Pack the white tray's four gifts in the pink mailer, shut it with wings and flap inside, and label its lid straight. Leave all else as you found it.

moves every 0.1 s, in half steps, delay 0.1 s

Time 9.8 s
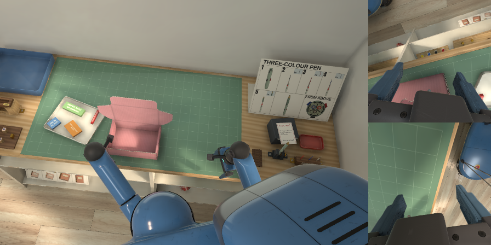C561 R558826375482598510525514404094e599787297 L434826373502599516416493554094e482785303

hold
R525496508506490501500 L508496501505520503500
R564490521514476500500 L521490503510550511500
R589484525518468499500 L529486504513568516500
R596482522520466497500 L533484503513574518500
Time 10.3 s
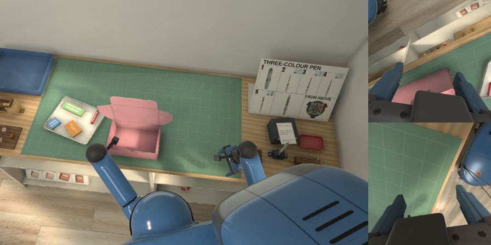C561 R567824378481597514536520409094e601787296 L437825373501598520432486572094e484786302

R597482516521466495500 L533484503513574520500
R595482512523466493500 L531484504515572520500
R594482506525468490500 L531484502513572522500
R593480500524468486500 L528482500514572524500
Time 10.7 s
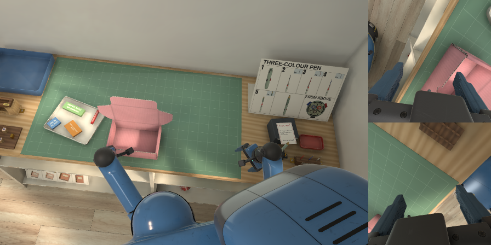C561 R588820381479594525559533426094e605788291 L444821374500595530484471594094e489788296

R594478496524468484500 L530480500514572524500
R594478492524468482500 L532478499512570527500
R591478487521470479500 L532476499512570529500
R590476483521470477500 L532474497515570530500
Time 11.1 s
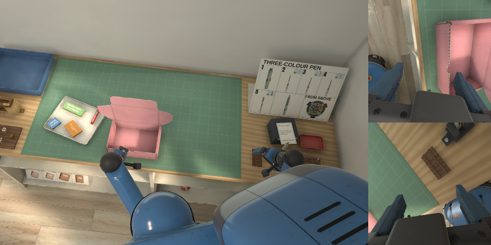C561 R609816380482591537578536449094e607789284 L451817374500592539540464584094e494789290

R588476477521470475500 L532476495515568532500
R585474471520472473500 L534474495513566532500
R582474468518472469500 L534472495513566534500
R580474466517472467500 L532470495513566536500
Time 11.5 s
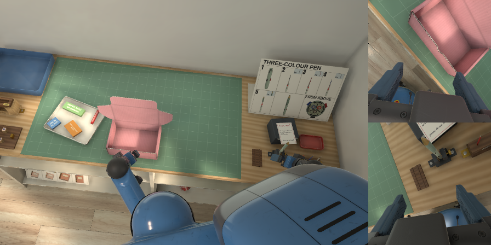C561 R628810374489587548593526473094e605789279 L458811373500588548584473548094e498789284

R577472460515474465500 L532470495513566536500
R574470457513474464500 L533470493514564538500
R552478468508482473500 L525478494510546529500
R522492485504492485500 L512488498504520512500
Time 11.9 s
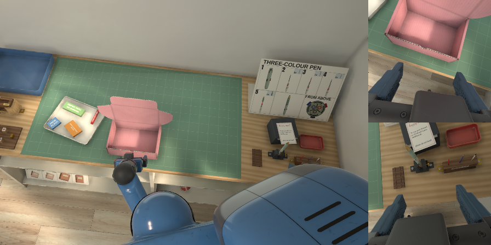C561 R644804366500582557600503495094e602789274 L465804372502582557600497501094e502789278

hold
L498502500500500500500
L498502500
hold
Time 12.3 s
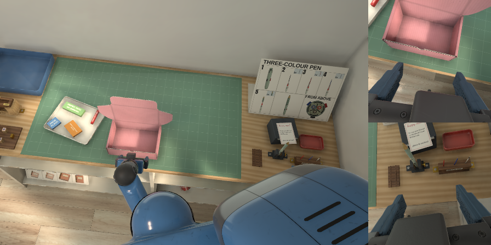C561 R645804365502582557600500497094e600788273 L466804372502582557600500496094e503788277

B500502500
B501508499
B502516499
B503524499
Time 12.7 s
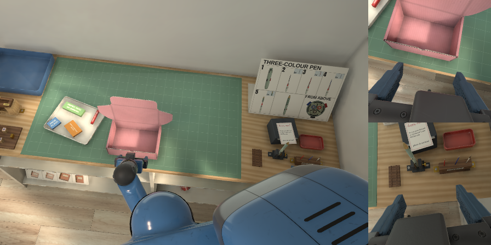C561 R644804365502582557600500496094e599788273 L464803372502582557600501496094e502788277

B504531498
B505538497
B505544497
B505550497
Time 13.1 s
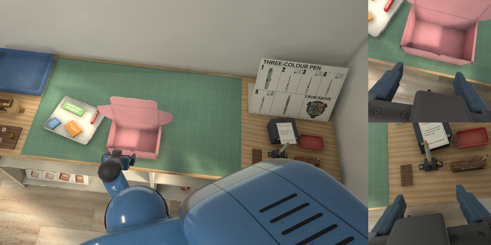C561 R629804367503582557600500496094e586788275 L450804375502582557600500496094e489788279

B506554497
B507558496
B507560496
B508562496
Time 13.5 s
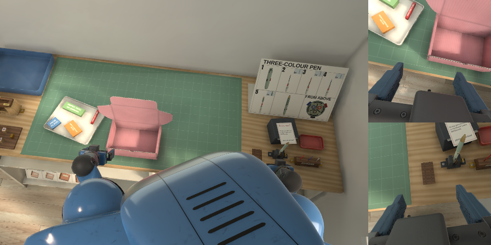C561 R606804370503582557600500495094e563788278 L427804380503582557600500494094e466788284

B508563496
B507562496
B507561496
B507558496
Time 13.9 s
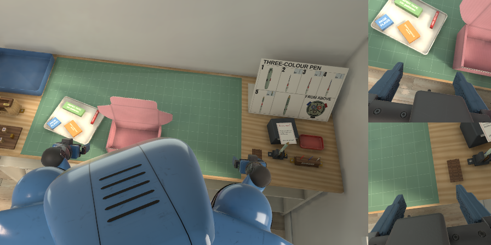C561 R580804374504582557600500493094e536788282 L401804386504582557600500493094e439788289

B507555496
B506551497
B505546497
B504539497
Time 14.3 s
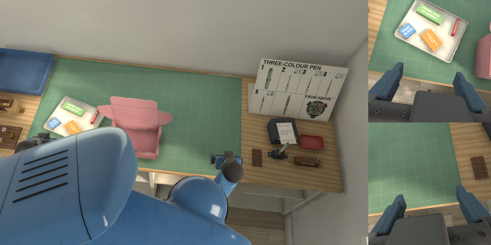C561 R558804377505582557600499492094e512788286 L378804392505582557600500492094e415788294

B504533498
B503526499
B502519499
B501510499
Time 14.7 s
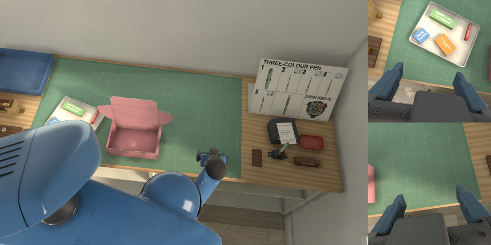C561 R545804379505582557600499492094e497788289 L365804395505582557600500492094e400788297

hold
hold
R495504507502486502460 L522508513500484500478
R480504517502470502460 L537520529502470500500
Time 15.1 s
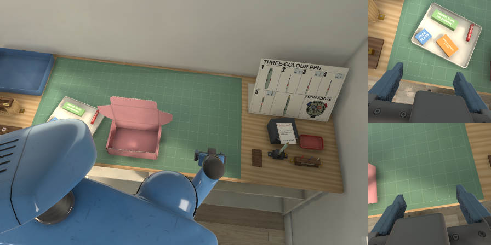C561 R544804379504582557600500493094e494788289 L365804395504582557600500493094e397788298

R475504522502466502460 L541526534502464502500
R475506522502466502500 L539526535502464502500
R475506520502464502500 L541524532502464500500
R477506520502464502460 L543524532502464500500
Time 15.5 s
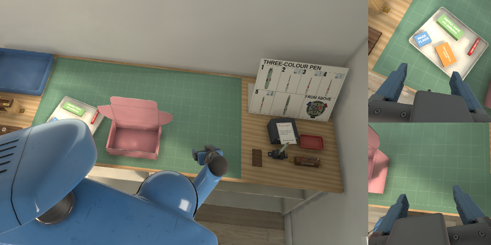C561 R538805384488581558598501519076e497789293 L374810403488581557598501520073e395788295

R479504519502466502461 L545524530502464500500
R478506517502466502500 L543524530502466500500
R476506518502466502500 L541524530502464500500
R477506520502466502500 L541524532502464500500
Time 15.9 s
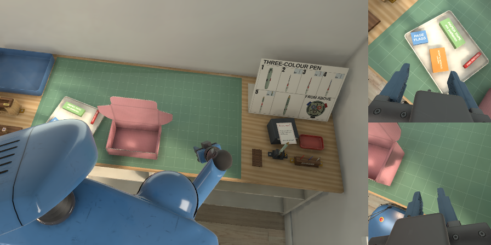C561 R533807388472580554590501544029e502789298 L383815410472581552589501546072e393789301

R476504518502466502500 L543524532502464500500
R478504517502466502500 L541522528500468500500
R478506517502466502500 L525514517500480498500
R478506515502466502500 L509504505
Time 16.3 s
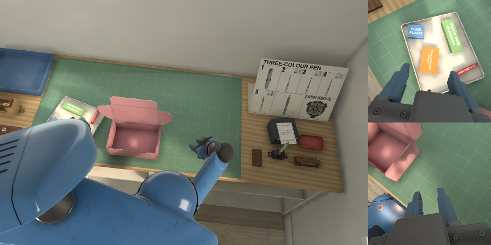C561 R528808392458578546575501566029e506788304 L392820416460580544575501567072e395789313

R478504515502466502500
R478504515502466502500
R478504515502466502500
R480504513502468502500
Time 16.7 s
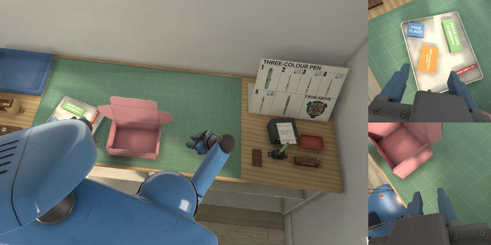C561 R523809396447577535556501583029e511787311 L392820416460580544574500568072e395788315

R489502510502480500500 L500500500
hold
R500500498
hold
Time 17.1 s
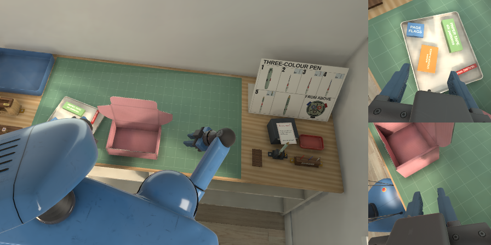C561 R521810398443577529545500589029e513786316 L392820416460580544574500568072e395788315

hold
hold
L484528516
L467554535
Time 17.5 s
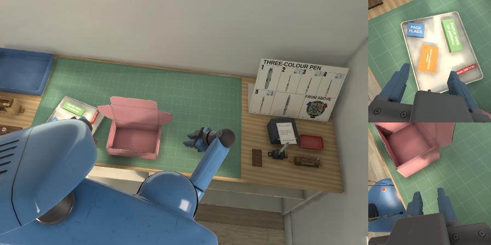C561 R521810397443577529545500589029e513786316 L392821417460580544574500567072e395788315

L459562540500498500500
L461560540
L470554531
L481546521
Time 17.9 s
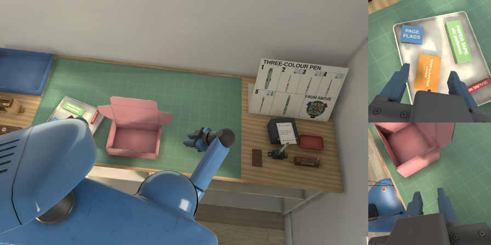C561 R521810397443577529545500589029e513786316 L384835425459581543573500568072e395788320

L490538512
L495530507
L498516502
hold
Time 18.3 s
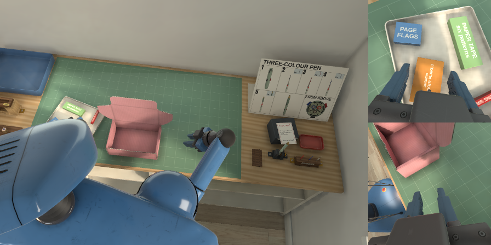C561 R521810397443577529545500589029e513786316 L382843428459580543573500568072e395787323

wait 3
L498500500500500500460
L498500500500500500460
L500498500500500500460
hold
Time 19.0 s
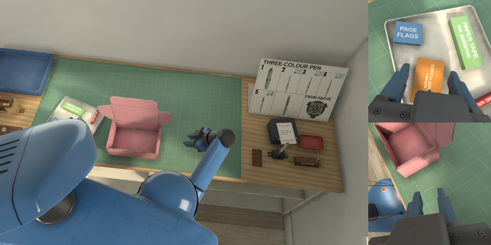C561 R521810397443577529545500589029e513786316 L382843428459580543573500568072e395787323

hold
L500500500500500500460
L500500500500500500490
L500500500500500500490
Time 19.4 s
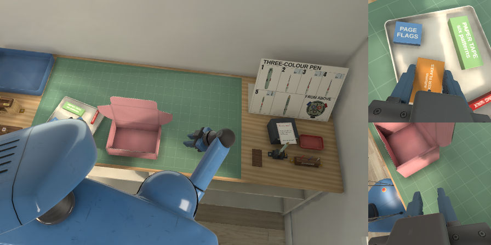C561 R521810397443577529545500589029e513786316 L382843428459580543573500568051e395787323

L500484498500500500490
L502452498
L519434493500506500500
L548434481500518500500
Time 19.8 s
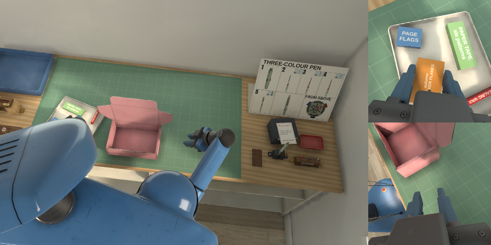C561 R521810397443577529545500589029e513786316 L382836427460580544574500568051e395787322

L570444469500526500500
L584454463500532500500
L594462464500534500500
L598468465500534500500
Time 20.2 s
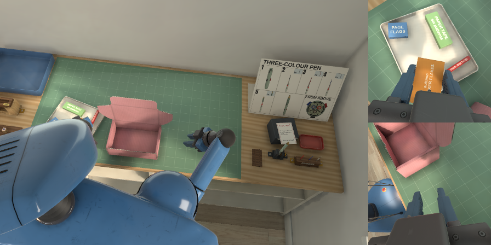C561 R521810397443577529545500589029e513786316 L398824421470580551586500551051e395788315

L601472469500534500500
L603478475500532500500
L606484480500530500500
L609490486498528498500
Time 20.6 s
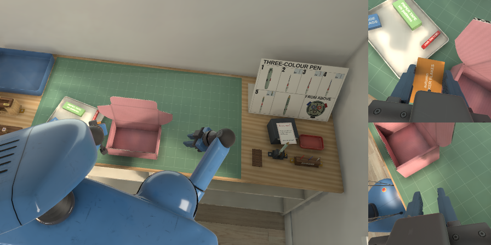C561 R521810397443577529545500589029e513786316 L420818414482580557596501529051e395789311

L610496490498526498500
L611502496500526500500
L611502498500524500500
L611504498500522498500
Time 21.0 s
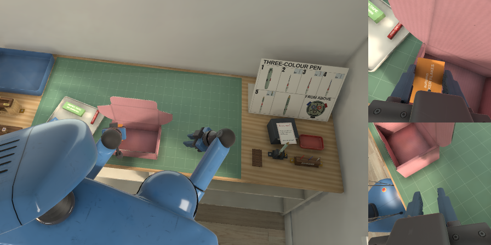C561 R521810397443577529545500589029e513786316 L444818413493580559600501510051e400788315

L611504498500522498500
L611504498500524498500
L585502498500520500500
L538500498
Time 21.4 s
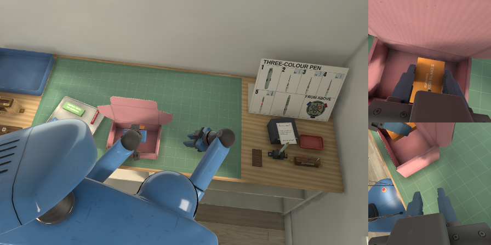C561 R521810397443577529545500589029e513786316 L468819412504580559600501493051e409786322

L508500499500502498500
hold
hold
hold
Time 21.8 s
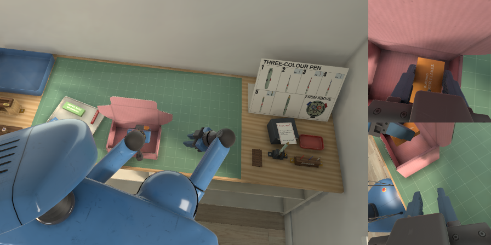C561 R521810397443577529545500589029e513786316 L471819412505580559600500491051e411786323

L501530510
L501558518
L500568514
L501568506
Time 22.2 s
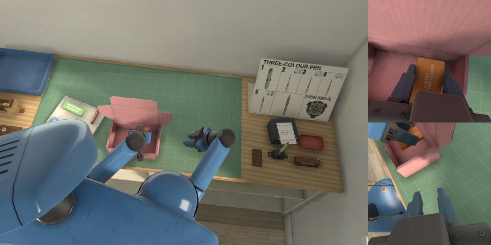C561 R521810397443577529545500589029e513786316 L471827414505580559600500491051e411785323

L500564500
L498554498
L500540498
L500526498
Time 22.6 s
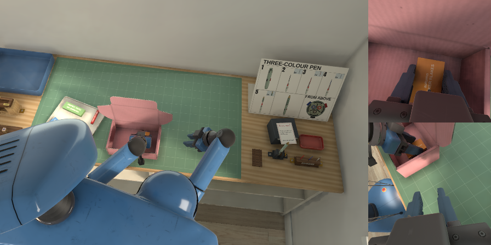C561 R521810397443577529545500589029e513786316 L471841415505580559600500491051e411785324

L500512500
hold
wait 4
L498500498
hold
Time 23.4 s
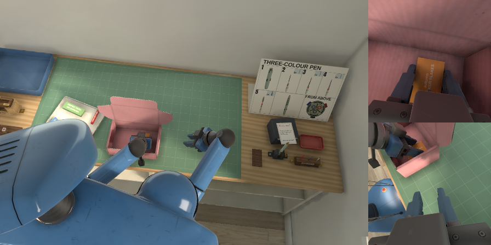C561 R521810397443577529545500589029e513786316 L471843415505580559600500491051e411785324

hold
hold
L500500500500500500511
hold
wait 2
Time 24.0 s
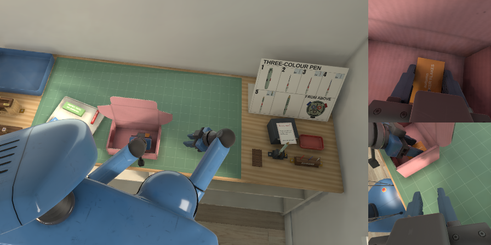C561 R521810397443577529545500589029e513786316 L470843415505580559600500491054e411785324

hold
hold
L500478500
L500442500
L500414500
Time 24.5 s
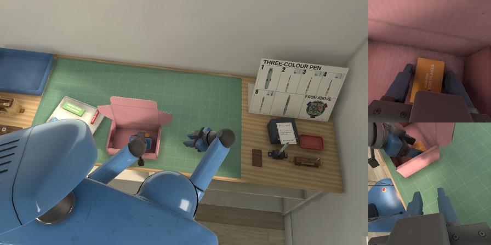C561 R521810397443577529545500589029e513786316 L470841415505580559600500491062e411785324

L498408500
L476422502500494500500
L441446501500486500500
L413470499500480502500
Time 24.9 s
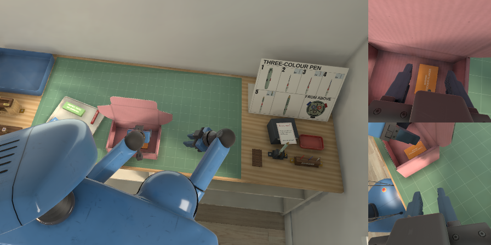C561 R521810397443577529545500589029e513786316 L468823415505580559600500492062e410786323

L398486497502478502500
L394492495502476500500
L394494495500476500500
L396494497500474502500
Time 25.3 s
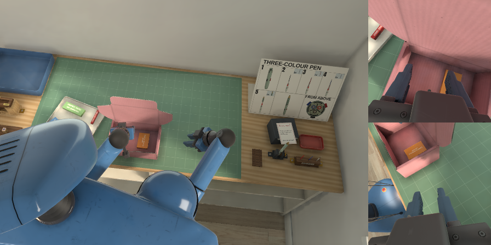C561 R521810397443577529545500589029e513786316 L448818414495580560600500508062e402788317

L397494501502474502500
L397496503502474502500
L396500505500474502500
L396502509500472502500
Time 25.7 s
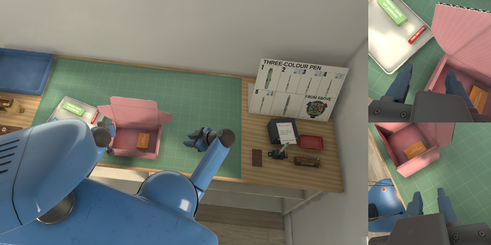C561 R521810397443577529545500589029e513786316 L425817414484579558596500527062e396789312

L397502513502470500500
L397504517502468500500
L398506519500468502500
L398506521500468502500
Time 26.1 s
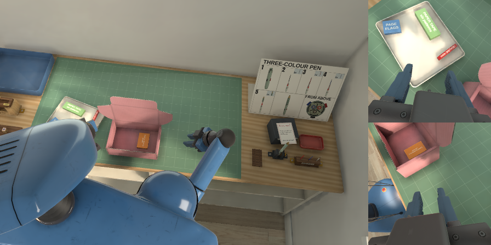C561 R521810397443577529545500589029e513786316 L402818416472579554588499548062e394789311

L400506523500468500500
L400508523500468500500
L400508523500468502500
L422506518500476502500
